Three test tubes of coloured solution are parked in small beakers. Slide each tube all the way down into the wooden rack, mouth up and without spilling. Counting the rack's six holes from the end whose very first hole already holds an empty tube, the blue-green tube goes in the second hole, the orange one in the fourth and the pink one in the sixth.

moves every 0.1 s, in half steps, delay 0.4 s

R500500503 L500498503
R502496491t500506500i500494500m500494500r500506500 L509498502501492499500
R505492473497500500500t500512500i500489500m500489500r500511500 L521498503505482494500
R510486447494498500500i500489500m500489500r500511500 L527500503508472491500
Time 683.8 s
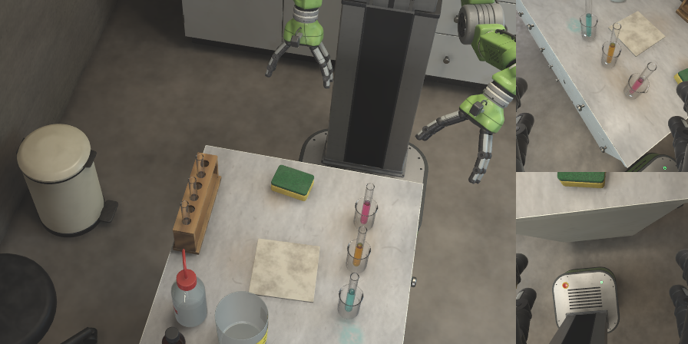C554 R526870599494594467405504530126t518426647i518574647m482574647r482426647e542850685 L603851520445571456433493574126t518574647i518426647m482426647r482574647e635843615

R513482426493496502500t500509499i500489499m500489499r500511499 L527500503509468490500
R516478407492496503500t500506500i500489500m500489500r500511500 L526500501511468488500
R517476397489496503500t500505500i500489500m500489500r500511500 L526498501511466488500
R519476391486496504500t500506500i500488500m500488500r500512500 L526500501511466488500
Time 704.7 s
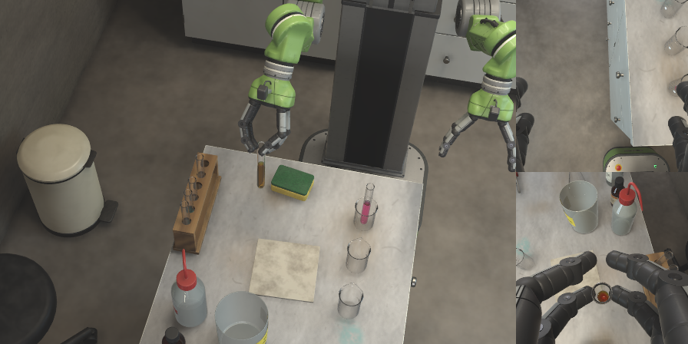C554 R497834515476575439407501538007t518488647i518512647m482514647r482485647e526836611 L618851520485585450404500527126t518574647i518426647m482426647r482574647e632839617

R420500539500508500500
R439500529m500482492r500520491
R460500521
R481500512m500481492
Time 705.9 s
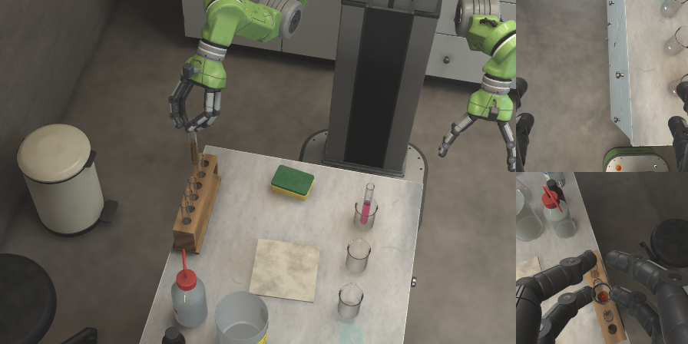C554 R462835531468576443413500549007t518488647i518512647m482514647r482486647e512837618 L618851520486585450404500527126t518574647i518426647m482426647r482574647e632839617

Rm500478490r500524489
hold
hold
R501518501r500524489
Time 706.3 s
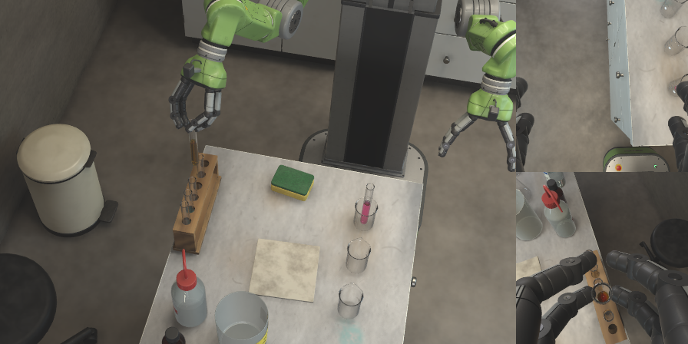C554 R462835531468576443413500549007t518488647i518512647m482514647r482486647e512837618 L618851520486585450404500527126t518574647i518426647m482426647r482574647e632839617

R501540501m500477490r500525489
R502562504m500477489r500525488
R502570504
R500572503499502501500m500476489r500525488
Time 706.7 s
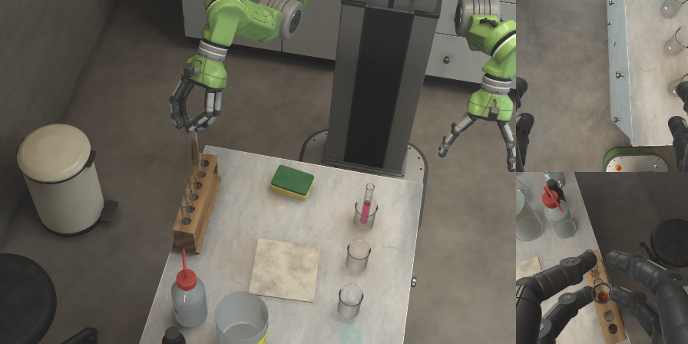C554 R463835531468576443413500549007t518488647i518512647m482514647r482486647e513837618 L618851520486585450404500527126t518574647i518426647m482426647r482574647e632839617

R501564501r500526488
R503558503
R503556503m500475488r500526487
R501558501
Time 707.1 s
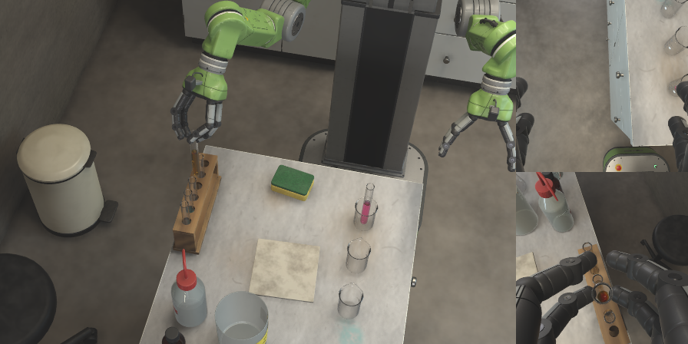C554 R463846531468576443413500549007t518488647i518512647m482514647r482486647e515843621 L618851520486585450404500527126t518574647i518426647m482426647r482574647e632839617

R500562503r500527487
R502562504m500474488
R502556504
R501544501m500474487r500527486
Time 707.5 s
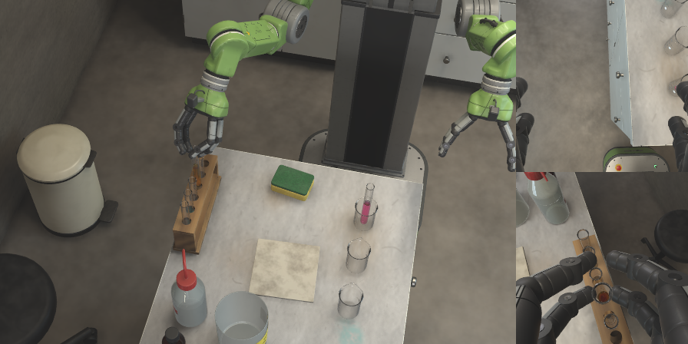C554 R463859531467575443413500550007t518488647i518512647m482514647r482486647e517849625 L618851520486585450404500527126t518574647i518426647m482426647r482574647e632839617

R501530501m500473487
R501512501r500528486
R502504504
Rm500472486r500528485
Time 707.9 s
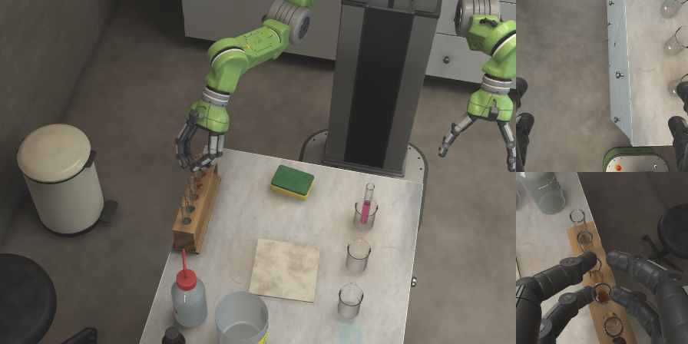C554 R463872531467575443413500550007t518488647i518512647m482514647r482486647e519853629 L618851520486585450404500527126t518574647i518426647m482426647r482574647e632839617

hold
Rt500497500i500503500m500474487r500526486
R501498501500498500500t500492500i500508500m500480488r500520487
R501494501t500487500i500514500m500487490r500513489
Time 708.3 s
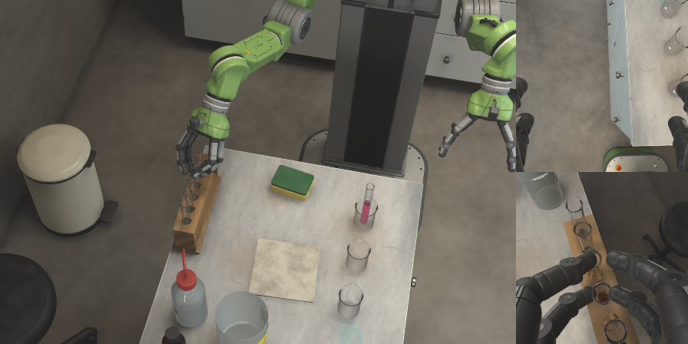C554 R463876531467575443413500550007t518488647i518512647m482514647r482486647e520854630 L618851520486585450404500527126t518574647i518426647m482426647r482574647e632839617

R500480503t500483500i500517500m500495492r500505491
R501462501t500482500i500519500m500504495r500497495
R507438501t500482500i500519500m500513499r500487499
R520422499t500485500i500516500m500521502r500480502
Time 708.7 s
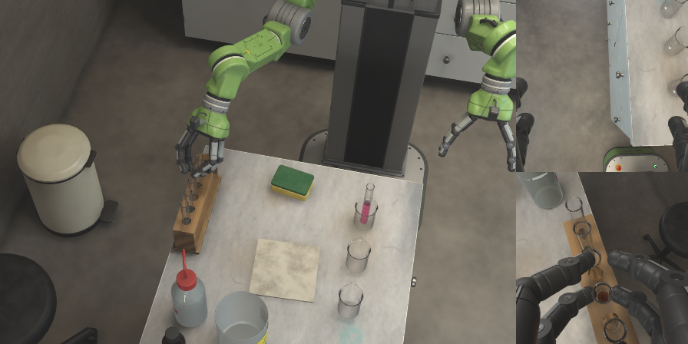C554 R463876531467575443413500549013t518485647i518514647m482514647r482486647e520854630 L618851520486585450404500527126t518574647i518426647m482426647r482574647e632839617

R552434496500494500500m500524504r500476505
R583460491501488499500m500519504r500480505
R604484488503484500500m500512503r500487503
R610494488503484500500
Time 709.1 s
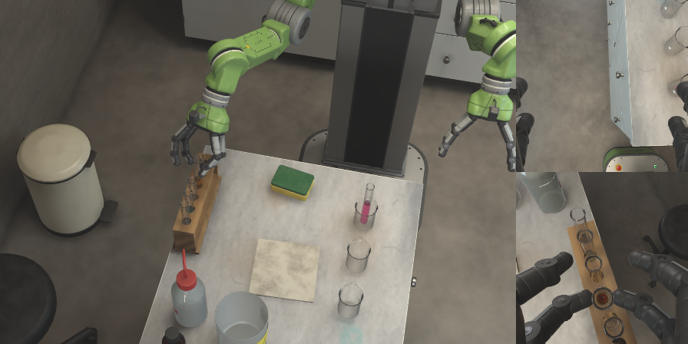C554 R463869531468575443413500549054t518464647i518534647m482518641r482483641e519852628 L618851520486585450404500527126t518574647i518426647m482426647r482574647e632839617

R613502488501482499500
R613502488501480499500m500501500
R610504488500478500500
R610504488501478499500
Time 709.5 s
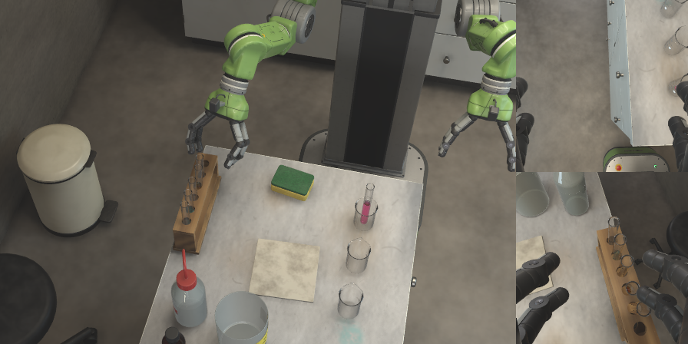C554 R477860529472576441410500543073t518455647i518544647m482542646r482458646e523851627 L618851521486585450404500527126t518574647i518426647m482426647r482574647e632839617

R611502486501478499500
R610500488501478499500
R611502489501478499500
R611502489501478499500
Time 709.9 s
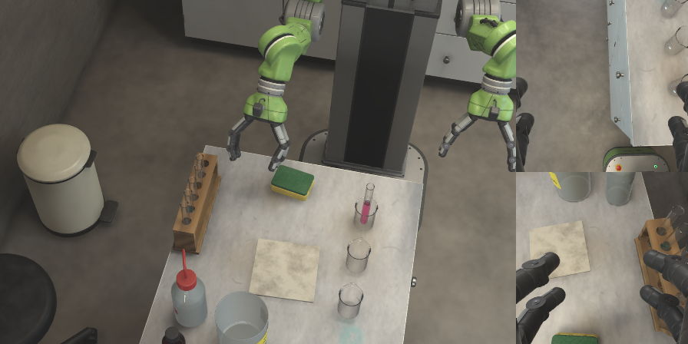C554 R500861526479576439405499531073t518455647i518544647m482545647r482456646e530852629 L618851520486585450404500527126t518574647i518426647m482426647r482574647e632839617

R613502488500480497500
R610502488500480497500
R610502488500482500500
R608504489500484500500
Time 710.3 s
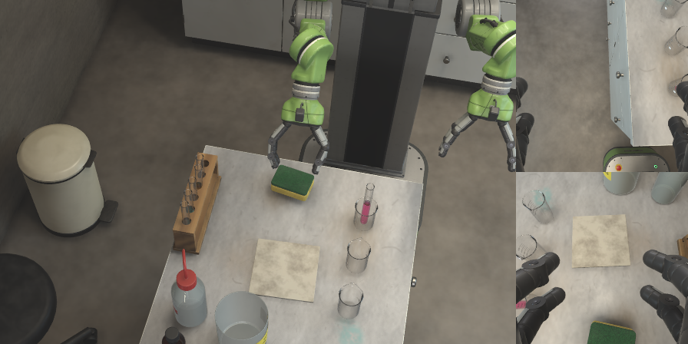C554 R523861523489577437401499516073t518455647i518544647m482545647r482456646e535852629 L618852520486585450404500527126t518574647i518426647m482426647r482574647e632839617

R597512490501486499500
R580522494500490497500
R549530496499494499500
R521532500
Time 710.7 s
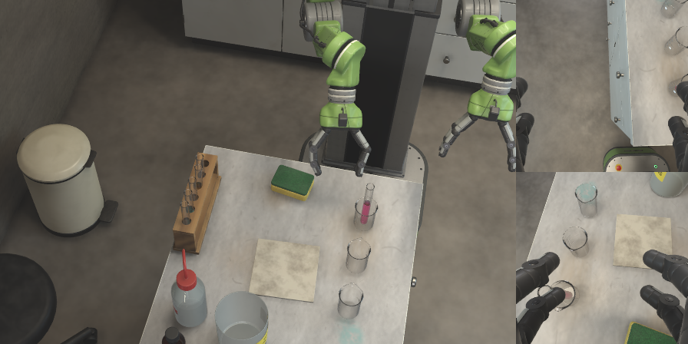C554 R546862520498577437400499503073t518455647i518545647m482545647r482456646e541851627 L618851520486585450404500527126t518574647i518426647m482426647r482574647e632839617

R503520503
hold
hold
hold
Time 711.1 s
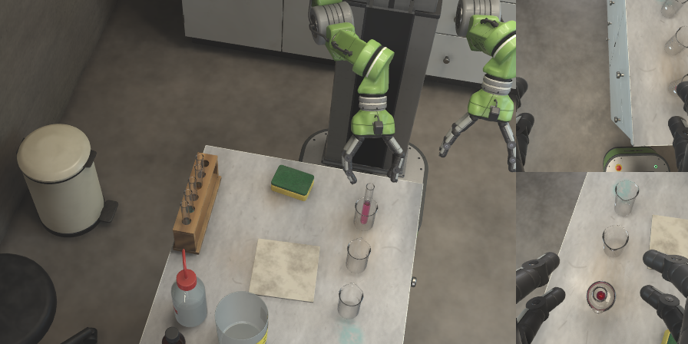C554 R563866518502578437400499496073t518455647i518545647m482545647r482456646e546852625 L619852520486585450404500527126t518574647i518426647m482426647r482574647e632839617

hold
hold
R497498503
R496498502
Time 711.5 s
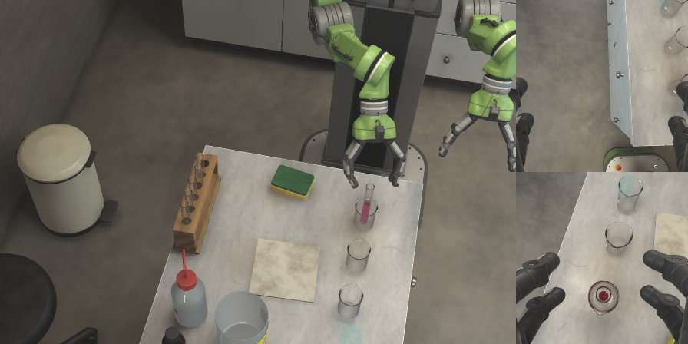C554 R564869518503577437400500496073t518455647i518545647m482545647r482456646e546853626 L618851520486585450404500527126t518574647i518426647m482426647r482574647e632839617

hold
hold
hold
R500514503t500505500i500495500m500495500r500506500
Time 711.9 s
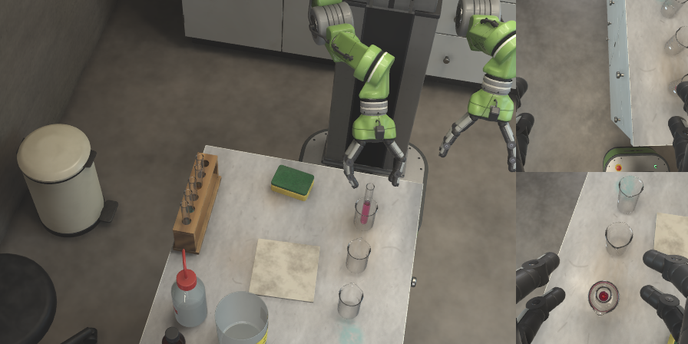C554 R564869518503577437400500495073t518455647i518545647m482545647r482456646e546853626 L619852520486585450404500527126t518574647i518426647m482426647r482574647e632839617

R500530503t500511500i500489500m500489500r500512500
R500538503t500512500i500489500m500488500r500512500
R499536501t500512500i500488500m500488500r500512500
R499528501t500512500i500488500m500488500r500512500
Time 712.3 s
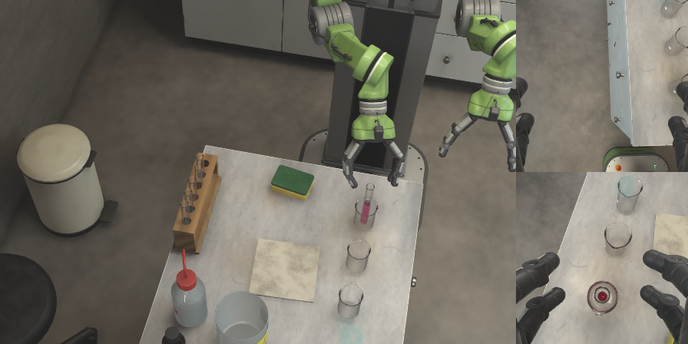C554 R563869518503577437400500495073t518455647i518545647m482545647r482456646e545853626 L619852520486585450404500527126t518574647i518426647m482426647r482574647e632839617

R499518504t500513500i500487500m500488500r500512500
R499506504t500513500i500487500m500487500r500512500
Rt500513500i500487500m500487500r500512500
Rt500506500i500494500m500489500r500510500
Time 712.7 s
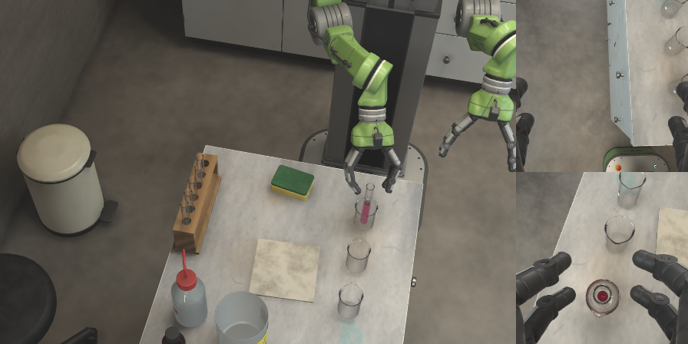C554 R564876518503577437400500495051t518467647i518534647m482534647r482467646e545854628 L619852520486585450404500527126t518574647i518426647m482426647r482574647e632839617

Rt500505499i500493499m500494499r500505500
Ri500497499r500502499
Rt500506498i500492497m500493497r500506497
Rt500505498i500493497m500492497r500507497
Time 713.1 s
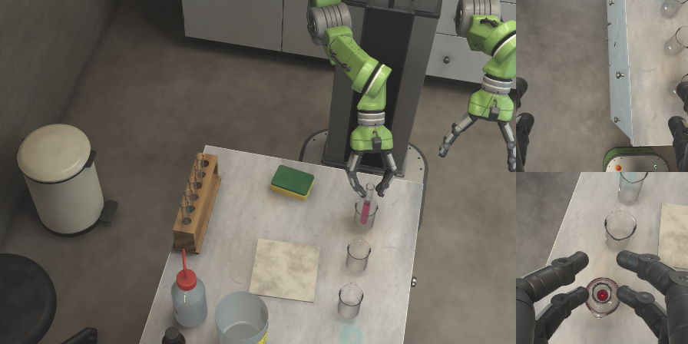C554 R564878518503577437400500496020t518483647i518519647m482519647r482481647e545855629 L619852520486585450404500527126t518574647i518426647m482426647r482574647e632839617

Rt500505498m500492497r500508497
Rt500502499i500497499
hold
hold
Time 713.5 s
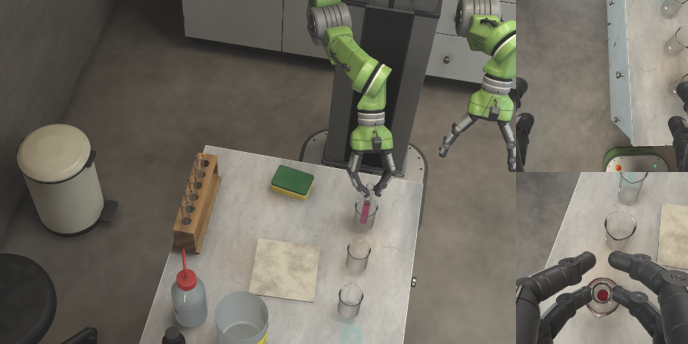C554 R564878518503577437400500495008t518488646i518513646m482515647r482484647e545855629 L619852520486585450404500527126t518574647i518426647m482426647r482574647e632839617

R499480501
R499458501
R499426501
R500406503
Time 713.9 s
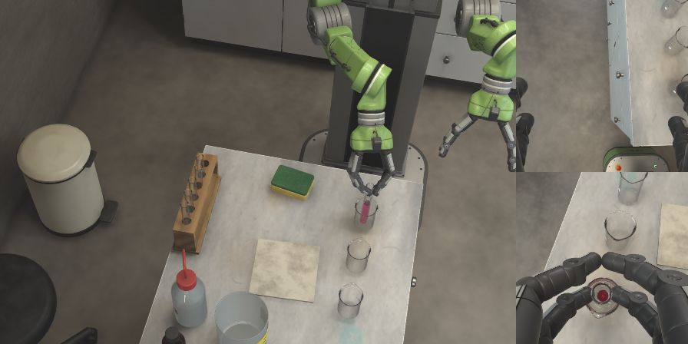C554 R564878518503577437400500495000t518492644i518508644m482515646r482485646e545855629 L619852520486585450404500527126t518574647i518426647m482426647r482574647e632839617

R500390503500502500500
R497386503501506499500
R486384506501510499500
R469388510501514501500
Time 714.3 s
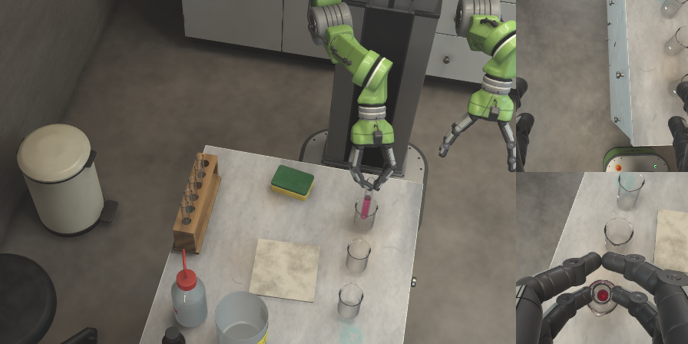C554 R563871518503577437400500495000t518492644i518507644m482515646r482485646e545853627 L619852520486585450404500527126t518574647i518426647m482426647r482574647e632839617

R442406520501516501500
R417428528500518500500
R397458534500520500500
R387482536501520501500
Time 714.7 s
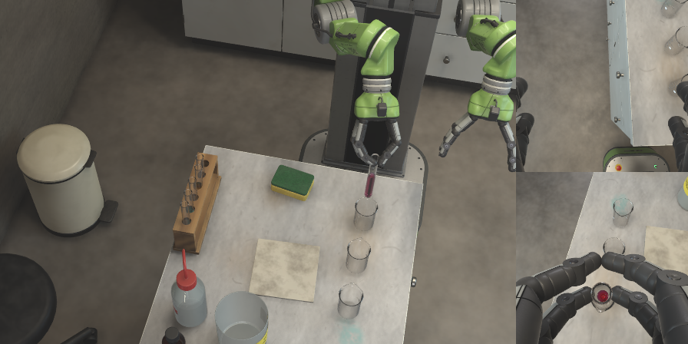C554 R562848518501577436400500499000t518492644i518507644m482515646r482485646e547844620 L619852520486585450404500527126t518574647i518426647m482426647r482574647e632839617

R383498538501522501500
R382504537501522501500
R385504537500522500500
R386504535501522501500
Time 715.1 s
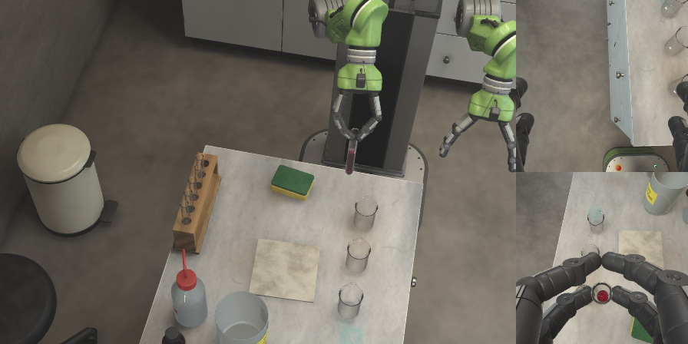C554 R548833523493577436401500511000t518492644i518507644m482515646r482485646e544838618 L619852520485585450404500527126t518574647i518426647m482426647r482574647e632839617

R386504538501522501500
R386504538501522501500
R386504538500522500500
R386504538500520500500
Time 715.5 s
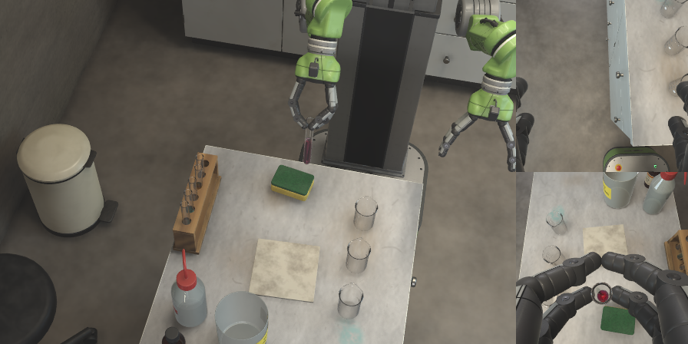C554 R524833530485577438403501525000t518492644i518507644m482515646r482485646e536840622 L618851520485585450404500527126t518574647i518426647m482426647r482574647e632839617

R387504536501518501500e462506504
R390502536501516501500
R396502533500514503500
R405500531499512501500
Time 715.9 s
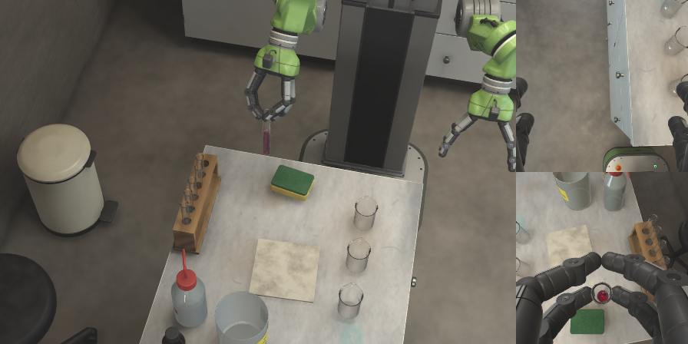C554 R500834537476577442408501539000t518492644i518507644m482515646r482485646e529841626 L618851520485585450404500527126t518574647i518426647m482426647r482574647e632839617

R428500527
R453500520
R478500510501502501500
hold
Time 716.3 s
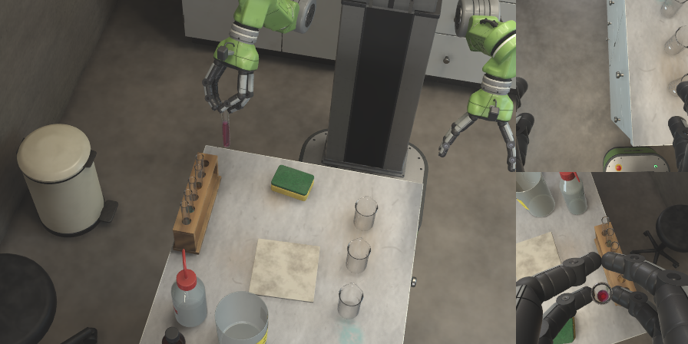C554 R477835544469578445413500549000t518492644i518507644m482515646r482485646e521841627 L618851520486585450404500527126t518574647i518426647m482426647r482574647e632840617

hold
hold
hold
hold
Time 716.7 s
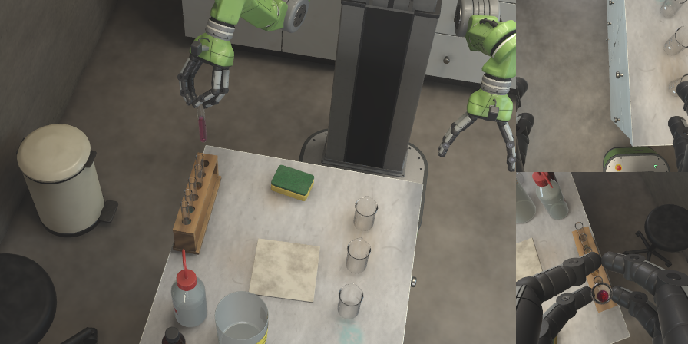C554 R466835547467578446415500552000t518492644i518507644m482515646r482485646e516841627 L618851521486585450404500527126t518574647i518426647m482426647r482574647e632840617

hold
R502498504
hold
hold
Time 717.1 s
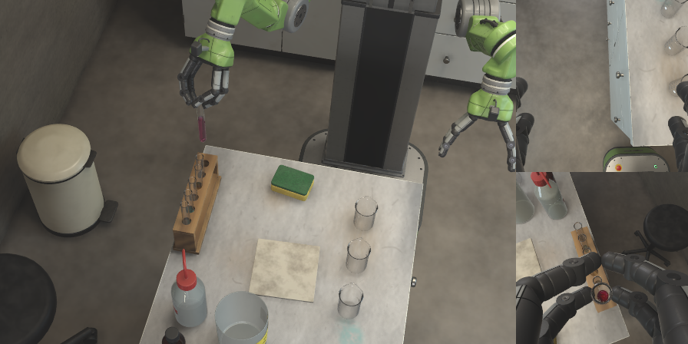C554 R466835547467578446415500552000t518492644i518507644m482515646r482485646e516841627 L618852520486585450404500527126t518574647i518426647m482426647r482574647e632840617

hold
hold
R501514501
R501530501497500500500
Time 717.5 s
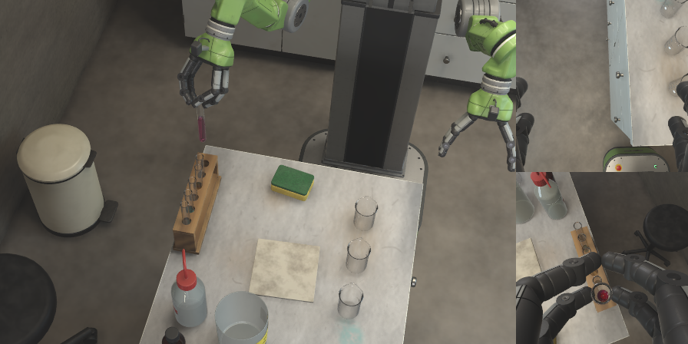C554 R466835547467578446415500552000t518492644i518507644m482515646r482485646e516841627 L618851521486585450404500527126t518574647i518426647m482426647r482574647e632840617

R503550503
R502562504496500499500
R500568503
R500564503
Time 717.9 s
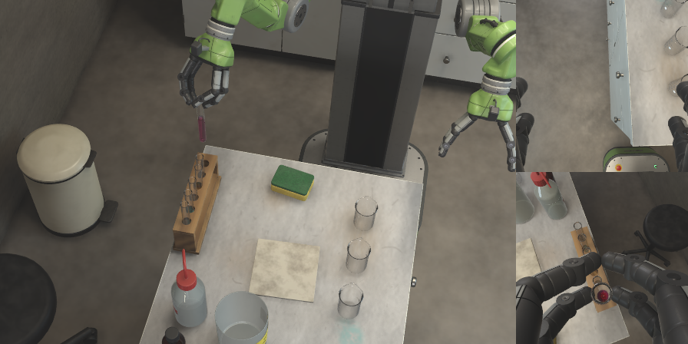C554 R466836547467578446415500552000t518492644i518507644m482515646r482485646e516841627 L618851520486585450404500527126t518574647i518426647m482426647r482574647e632840617

R501554501
R503548503
R503546503
R500552503
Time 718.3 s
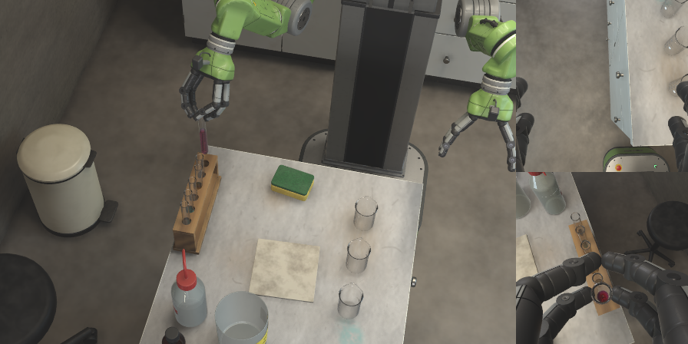C554 R466848547467577445415502552000t518492644i518507644m482515646r482485646e519848632 L618851521486585450404500527126t518574647i518426647m482426647r482574647e632840617

R500554503
R500556503
R503552503
R503548503
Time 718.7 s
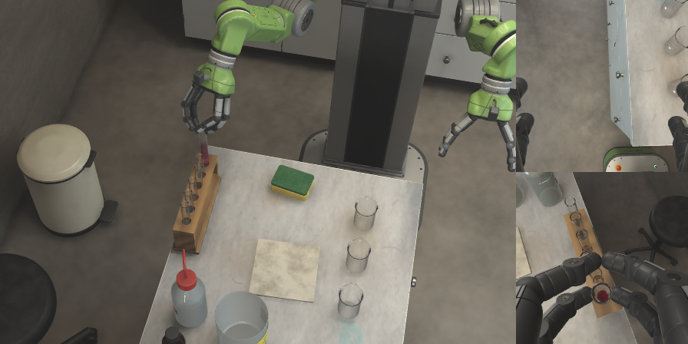C554 R466859547467577445415501552000t518492644i518507644m482515646r482485646e522853636 L618851520486585450404500527126t518574647i518426647m482426647r482574647e632840617

R501536501
R500522503
R500510503
hold
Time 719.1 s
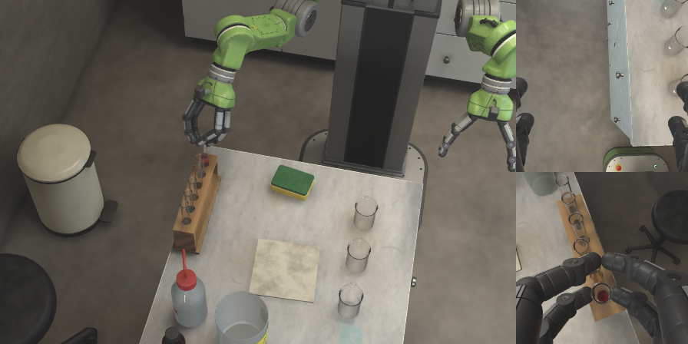C554 R466871547468577445415502552000t518492644i518507644m482515646r482485646e524857640 L618851520486585450404500527126t518574647i518426647m482426647r482574647e632840617

hold
hold
R501498501499498501500t500497501i500503501m500496498r500504498
R501494501t500484503i500516503m500509501r500492501
